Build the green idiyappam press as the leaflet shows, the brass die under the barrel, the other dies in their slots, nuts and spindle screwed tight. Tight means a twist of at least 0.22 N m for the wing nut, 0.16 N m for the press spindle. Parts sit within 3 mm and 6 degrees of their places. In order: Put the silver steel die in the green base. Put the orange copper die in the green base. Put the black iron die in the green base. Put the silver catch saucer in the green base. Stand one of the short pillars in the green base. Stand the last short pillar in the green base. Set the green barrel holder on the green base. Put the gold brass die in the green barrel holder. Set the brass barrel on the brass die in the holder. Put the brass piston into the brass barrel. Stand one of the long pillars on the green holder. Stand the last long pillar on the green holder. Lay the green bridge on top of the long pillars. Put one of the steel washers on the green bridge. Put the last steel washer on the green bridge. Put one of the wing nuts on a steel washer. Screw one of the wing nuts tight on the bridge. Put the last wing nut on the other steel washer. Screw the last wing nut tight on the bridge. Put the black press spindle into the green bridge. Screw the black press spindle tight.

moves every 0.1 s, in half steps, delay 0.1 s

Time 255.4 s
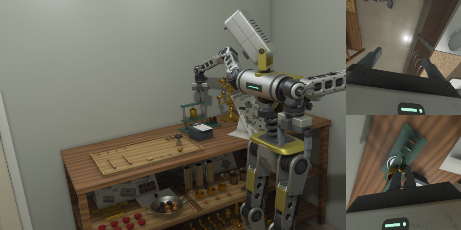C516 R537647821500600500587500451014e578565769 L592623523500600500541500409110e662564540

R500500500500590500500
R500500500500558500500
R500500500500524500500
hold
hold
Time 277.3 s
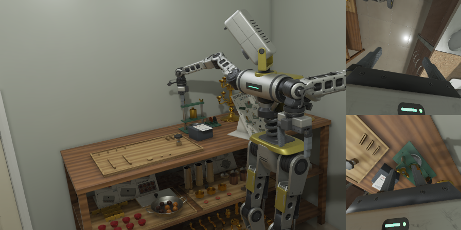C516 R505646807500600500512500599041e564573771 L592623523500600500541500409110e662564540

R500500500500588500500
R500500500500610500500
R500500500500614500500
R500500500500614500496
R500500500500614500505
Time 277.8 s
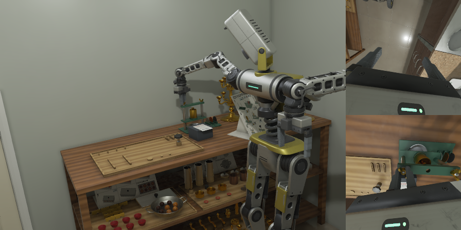C516 R505646807500600499587500549014e563571770 L592623523500600500541500409110e662564540

R500500500500614500500e495490496
R500500500500614500500
R498500501500614500500
R498500501500614500500e493490495
R498500501500614500500
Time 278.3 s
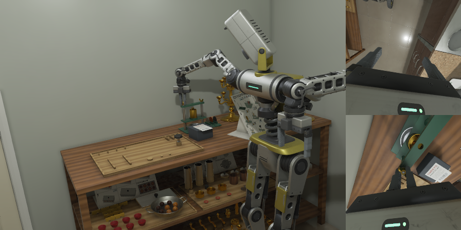C516 R505646807500600500586500449014e561568769 L592623523500600500541500409110e662564540

R498500501500614500500
R498500501500614500500
R498500501500598500529e495490494
R498500501501522502500
R498500501500438500500
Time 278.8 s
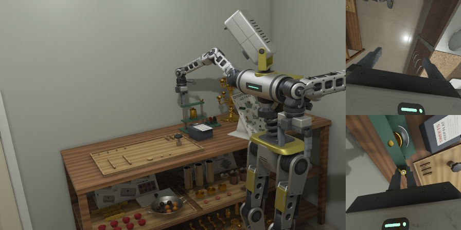C516 R504646807499600500526500403043e560565767 L592623523500600500541500409110e662564540

R500500500502394499500
R500500500500386500500
R502500499500386500500e514516509
R500502500500386500500
R500502500500386500500
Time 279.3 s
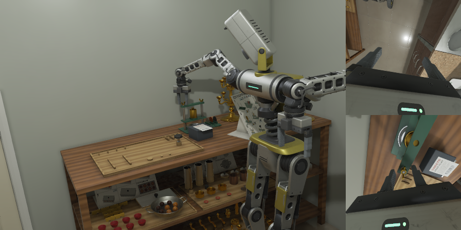C516 R505646807500600500596500470043e562569769 L592623523500600500541500409110e662564540

R500500500500386500500
R500500500500386500500
R500500500500386500500
R500500500500386500500e509514504
R502500499500386500500
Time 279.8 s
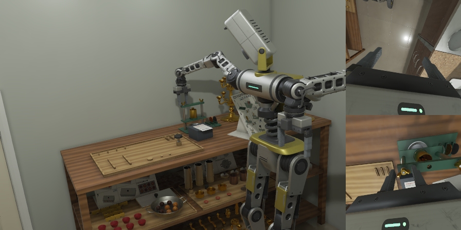C516 R505646807500600499573500568043e563572770 L592623523500600500541500409110e662564540

R500500500500386500500
R500500500500402500467
R500500500500480500500
R500500500500564500500
R500500500500606500500e499496498
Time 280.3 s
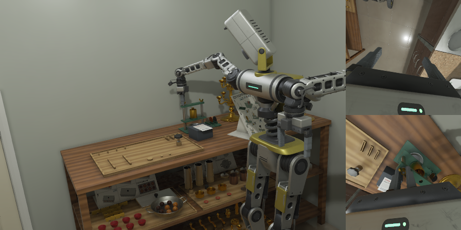C516 R505646807500600500542500591014e564572770 L592623523500600500541500409110e662564540

R500500500500614500500
R500500500500614500496
R500500500500614500505
R500500500500614500500
R500500500500614500500
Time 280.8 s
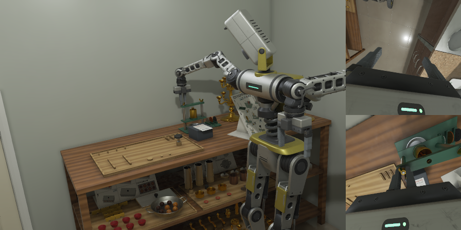C516 R505646807500600500600500509014e563570769 L592623523500600500541500409110e662564540

R500500500500614500500e495490496
R500500500500614500500
R497500499500614500500
R498500501500614500500
R498500501500614500500e493490495
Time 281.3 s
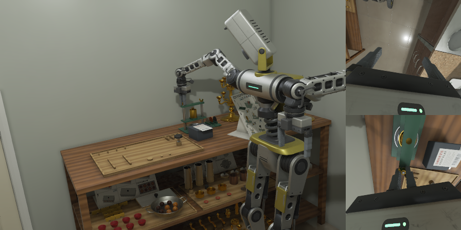C516 R505647807500600500558500419014e560566768 L592623523500600500541500409110e662564540

R498500501500600500529
R498500501500522500500
R498500501500436500500
R499500498500394500500
R500500500500386500500
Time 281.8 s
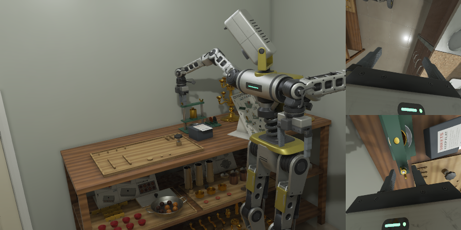C516 R504646807500600500560500420043e560567768 L592623523500600500541500409110e662564540

R500500500500386500500
R500500500500386500500e513516507
R502500499500386500500
R500500500500386500500
R500500500500386500500
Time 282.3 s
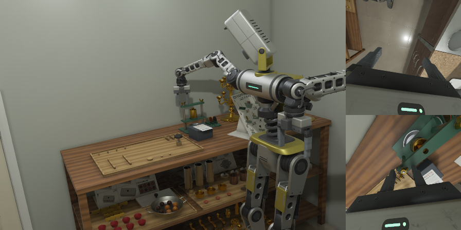C516 R505646807500600500599500512043e563570770 L592623523500600500541500409110e662564540

R500502500500386500500
R501502502500386500500
R500500500500386500500e507514505
R500500500500388500500
R500500500500394500500
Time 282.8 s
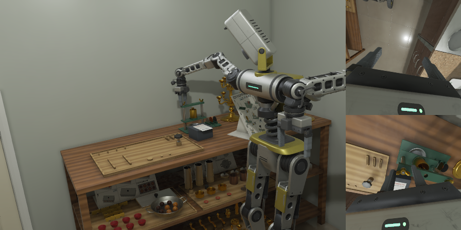C516 R505647807500600500539500592043e564573771 L592623523500600500541500409110e662564540

R500500500500432500500
hold
hold
R500500500500500500500
hold
R501500502500508500467
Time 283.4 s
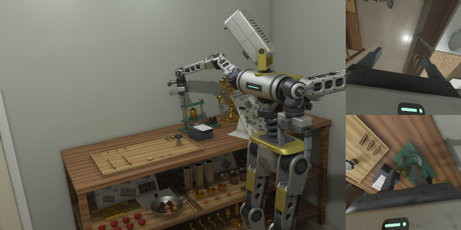C516 R504647807500600500510500599043e564573771 L592623523500600500541500409110e662564540

R501500502500548500500
R500500500500588500500
R500500500500610500500e499496498
R500500500500614500500
R500500500500614500500
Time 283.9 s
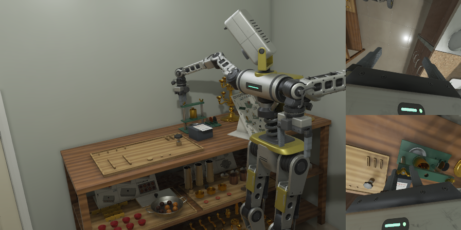C516 R505647807500600500575500566014e564572770 L592623523500600500541500409110e662564540

R500500500500614500500
R500500500500614500500
R500500500500614500496
R498500501500614500505e494492497
R498500501500614500500
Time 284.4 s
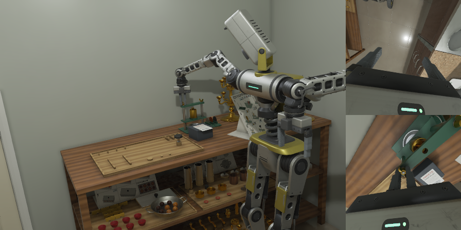C516 R505647807500600500595500468014e562569769 L592623523500600500541500409110e662564540

R498500501500614500500
R498500501500614500500
R498500501500614500500
R498500501500598500529e495492496
R498500501500520500500
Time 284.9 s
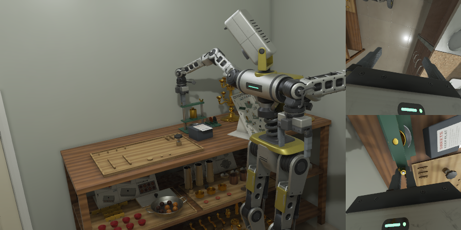C516 R505647807500600500524500403031e559566767 L592623523500600500541500409110e662564540

R500500500500436500500
R502500499500394500500
R502500499500386500500
R500500500502386499500
R500500500500388500500e508516507
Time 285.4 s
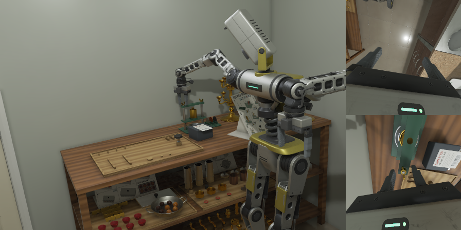C516 R505647807500600500587500451043e561568769 L592623523500600500541500409110e662564540

R500500500500386500500
R500500500501386502500
R500500500500386500500
R500500500500386500500
R500502500500386500500e507516505
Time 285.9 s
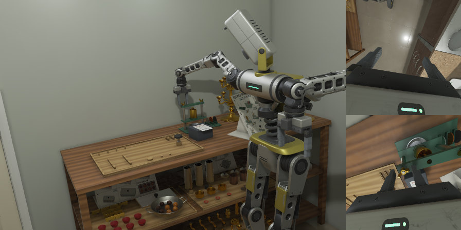C516 R505647807500600500586500551043e563571770 L592623523500600500541500409110e662564540

R500502500500386500500
R500500500500386500500
R500498500500402500467
R500500500500480500500
R500500500500564500500
